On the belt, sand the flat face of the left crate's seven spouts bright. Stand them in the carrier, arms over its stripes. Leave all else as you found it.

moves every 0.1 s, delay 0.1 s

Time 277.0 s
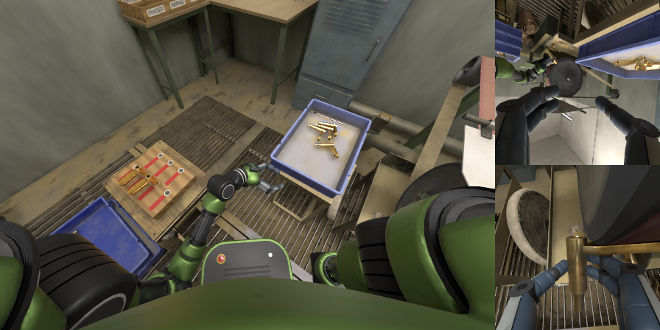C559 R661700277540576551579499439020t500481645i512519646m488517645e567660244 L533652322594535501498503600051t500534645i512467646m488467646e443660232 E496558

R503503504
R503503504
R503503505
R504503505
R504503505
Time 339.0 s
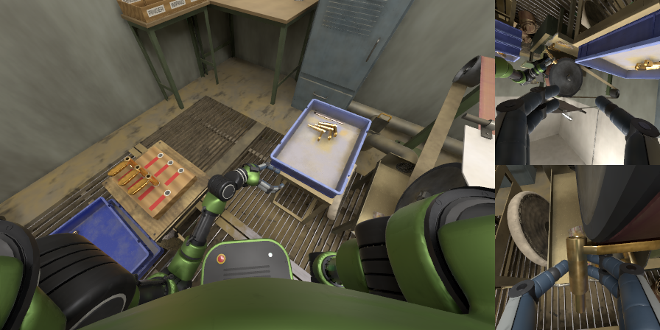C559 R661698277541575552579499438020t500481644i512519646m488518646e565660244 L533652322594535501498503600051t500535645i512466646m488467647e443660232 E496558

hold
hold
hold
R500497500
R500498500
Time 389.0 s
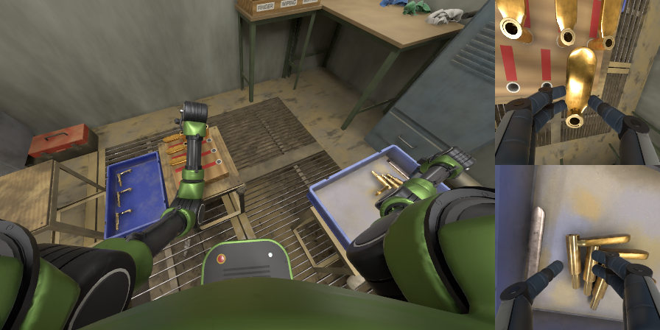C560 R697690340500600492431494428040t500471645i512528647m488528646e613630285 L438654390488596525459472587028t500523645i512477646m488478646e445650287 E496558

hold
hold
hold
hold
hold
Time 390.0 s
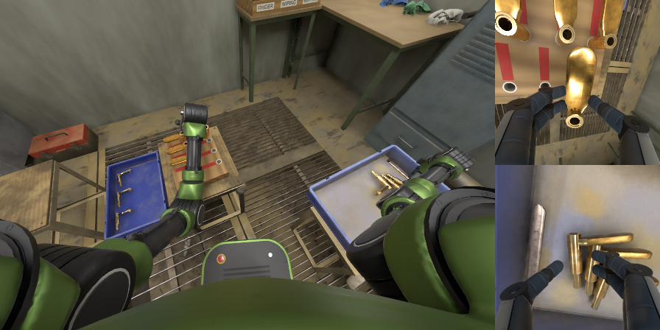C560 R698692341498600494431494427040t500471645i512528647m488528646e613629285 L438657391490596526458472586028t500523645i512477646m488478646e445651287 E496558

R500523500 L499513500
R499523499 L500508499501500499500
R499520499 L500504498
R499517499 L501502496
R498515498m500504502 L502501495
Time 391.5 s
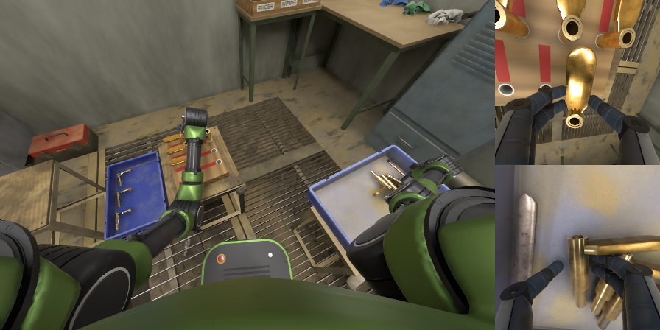C560 R698703342497600495431494427040t500471645i512528647m488528647e617623287 L439664391493597523457476587028t500523645i512477646m488478646e444651286 E496558

R497503498500499499500t500505500i500495500m500497500 L498500505495500498500
Rm500495500 L495501511490500496500
R497504497i500495500m500495500 L493503516487500494500
R497505498501499499500t500505500i500495500m500495500 L492505517485500494500
Ri500495500m500496500 L493507515487501494500
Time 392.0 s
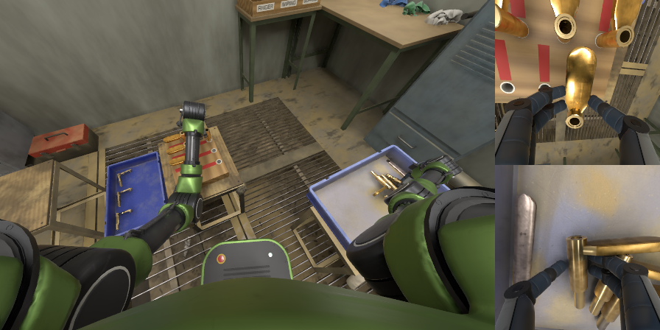C560 R698703342497600495432494427029t500476645i512523647m488522646e617624287 L437664395497599514456486589028t500523645i512477646m488478646e444648292 E496558

Rt500504500i500495500m500496500 L494509512489501495500
Rt500504500i500500499m500501500 L495510508493500496500
Rt500499500i500499499m500499500 L497508504
Rt500507498i500493498m500494498 L498508501
Rt500514495i500486496m500487496 L499507500
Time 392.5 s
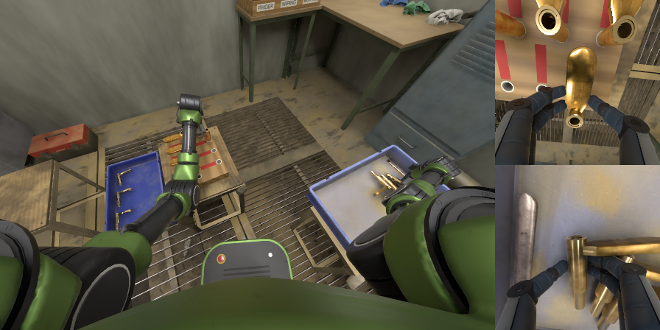C560 R698703342498600497432496427025t500479645i512521647m488520647e616626286 L436668398503600501456500590028t500523645i512477646m488478646e442641300 E496558

Rt500520492i500482494m500484494
hold
hold
Rt500518493
hold
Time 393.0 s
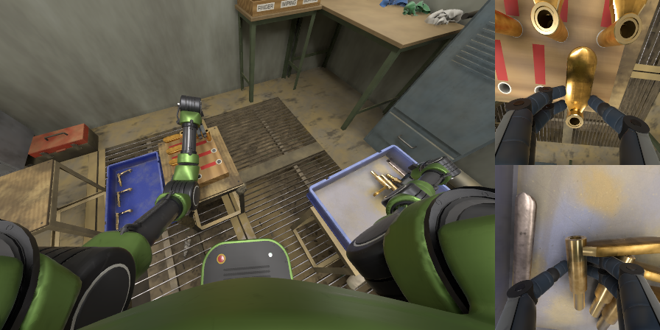C560 R698704342498600497432496427021t500480644i512519646m488518646e616626286 L436670398503600501456500590028t500523645i512477646m488478646e441642300 E496558

hold
hold
hold
hold
hold
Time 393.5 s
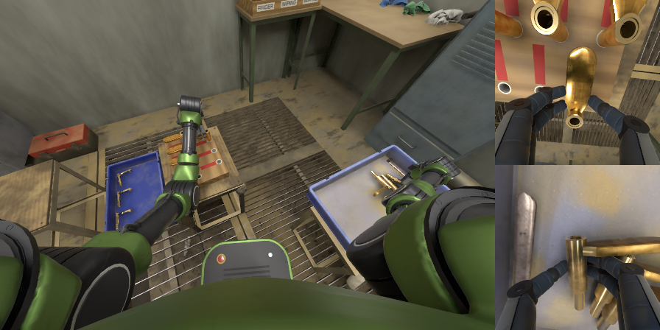C560 R698704342498600497432496427021t500480644i512519646m488518646e616626286 L436670398503600501456500590028t500523645i512477646m488478646e441642300 E496558

hold
hold
hold
hold
hold
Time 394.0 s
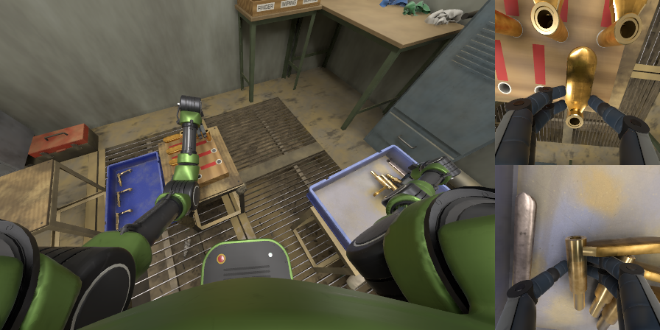C560 R698704342498600497432496427021t500480644i512519646m488518646e616626286 L436670398503600501456500590028t500523645i512477646m488478646e441642300 E496558

hold
hold
hold
hold
hold
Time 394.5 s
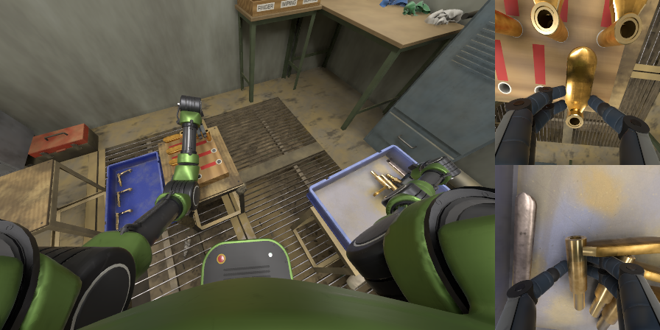C560 R698704342498600497432496427021t500480644i512519646m488518646e616626286 L436670398503600501456500590028t500523645i512477646m488478646e441642300 E496558

hold
hold
hold
L500498499
hold
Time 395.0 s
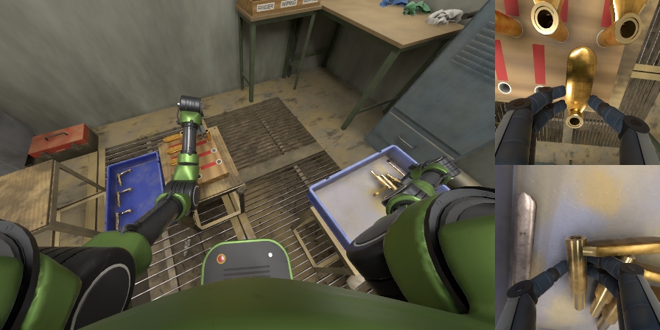C560 R698704342498600497432496427021t500480644i512519646m488518646e616626286 L436670398503600501456500590028t500523645i512477646m488478646e441642300 E496558

Li500516495
hold
hold
hold
hold
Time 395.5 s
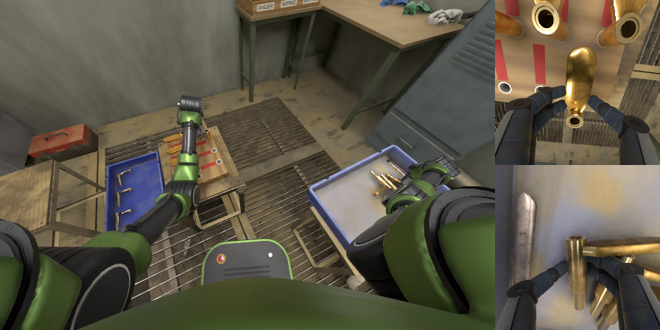C560 R698704342498600497432496427021t500480644i512519646m488518646e616626286 L436670398503600501456500590028t500523645i512477646m488478646e441642299 E496558

hold
hold
R497498498 L500499499t500488496i500510498m500510497
R497493497t500516494i500486495m500486495 Lt500498500i500502500m500502500
R497485498m500487495 Lt500501500i500499500m500499500
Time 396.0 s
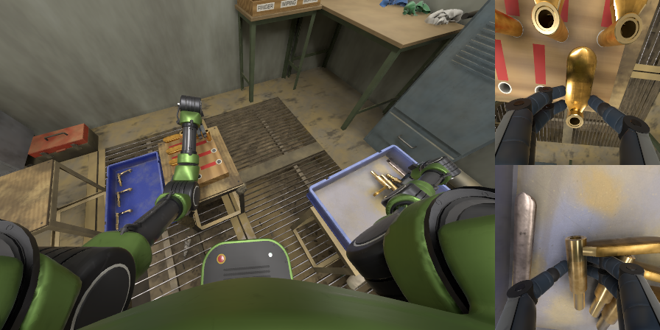C560 R698704341498600496432496427021t500480644i512519646m488518646e616626286 L436670398503600501456500590029t500523645i512476646m488478647e441642299 E496558

R498476498t500515495 Lt500502500i500498500m500498500
R497465500499498500500i500487495 L499500499t500503500i500497500m500496500
R495459502498496500500t500514495 L498499499t500506500i500494500m500492500
R489461506497491500500 L498496499t500509500i500492500m500490500
R483469509496486500500 L499491500
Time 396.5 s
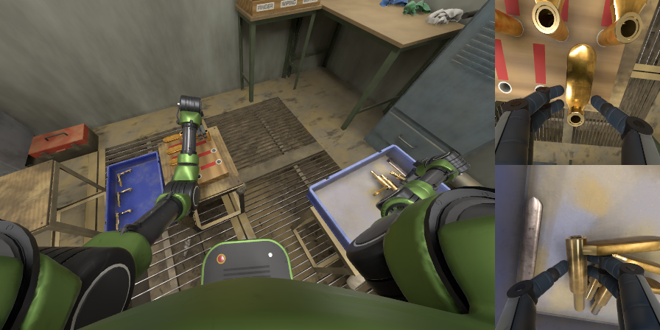C560 R696694341498600495434495425021t500480644i512519646m488518646e613629285 L435670398503600502456500590040t500529646i512471646m488472647e441642299 E496558

R478479511495482499500 L499481500
R477486512494481499500 L501472498
R476489513494480499500 L509464492502501496500
R476491512494480499500 L520461483503502492500
R476491512495480499500 L534468472505504487500
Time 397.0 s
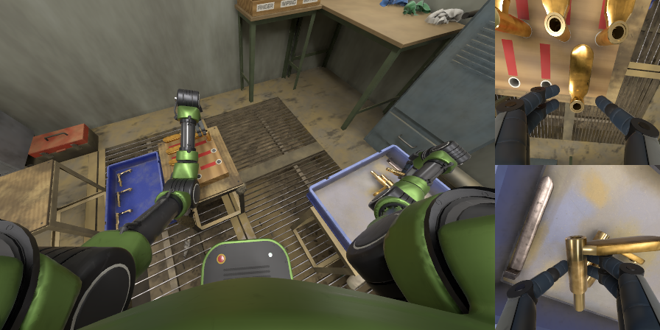C560 R689688346501599488453490412021t500480644i512519646m488518646e609632286 L437661397504600503456500590051t500535646i512466646m488466647e441640301 E496558

R476491511495480499500 L545479462506506483500
R477490512495480499500t500513496m500488496 L552489455506507480500
R477489512495480499500 L554496451506508479500
R477487511495480499500m500488495 L555500449505508478500
R476485511495480500500 L555501448505508478500
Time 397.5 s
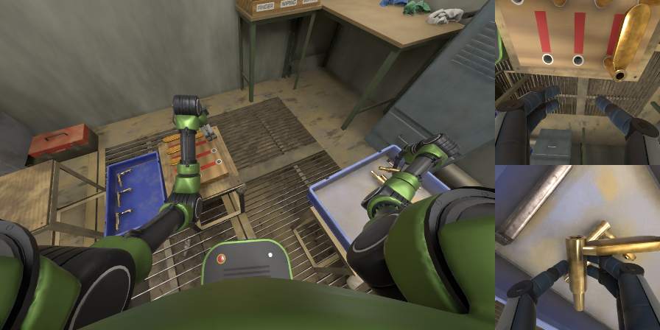C560 R680685350507598483477485404021t500480644i512519646m488518646e605634289 L455654383527596509463501593052t500535646i512466646m488466647e443648291 E496558

R476483511495480500500 L555502448504508478500
R476480511495480500500 L555502448504507478500
R476479510494480499500 L555503448504507478500
R476478510494480499500 L556503449504507478500
R476479509494480499500 L557503451503507478500
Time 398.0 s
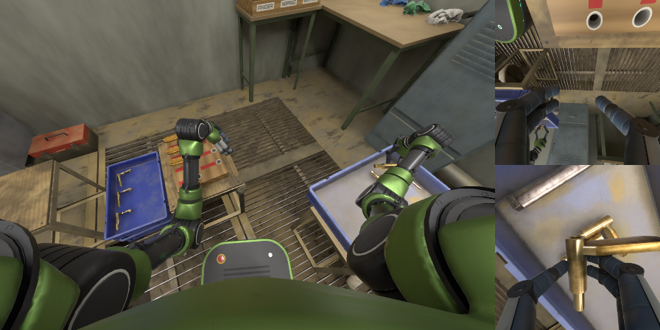C560 R671679354513597479503478402021t500480644i512519646m488518646e602635291 L477655364553584511473504596052t500535646i512466646m488466647e444658273 E496558

R476479509494480499500 L558502452503508478500
R476480509494481499500 L559502453503508478500
R475481510494481499500 L558501453503508477500
R475482509495481499500 L558501452503507477500
R475483510495480499500 L557500452503507477500
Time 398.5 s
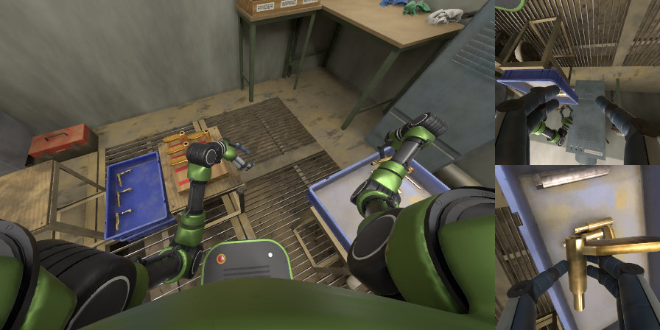C560 R662673358520595476528471409021t500480644i512519646m488518646e598635295 L500656346575565508484506599052t500535646i512466646m488466647e444663254 E496558

R476484509495480499500 L556501450503507478500
R476485510495480499500 L554501450504507478500
R478487509495482499500 L547501454503507480500
R481489508496485500500 L538500460503505483500
R487492505 L524500472
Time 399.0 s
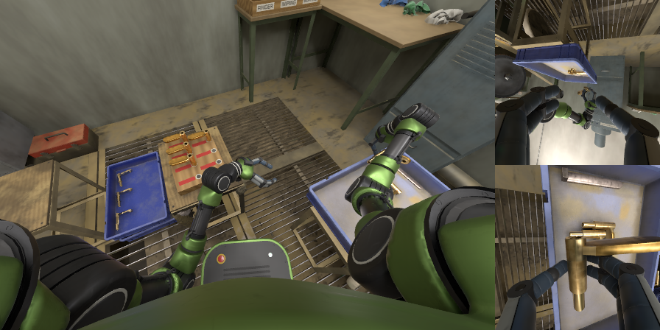C560 R654668362528593476550465421021t500480644i512519646m488518646e595636298 L522656328591542503495504600052t500535646i512466646m488466647e440664236 E496558

R493494502499495500500 L512500484501502494500
hold
hold
L500499499
hold
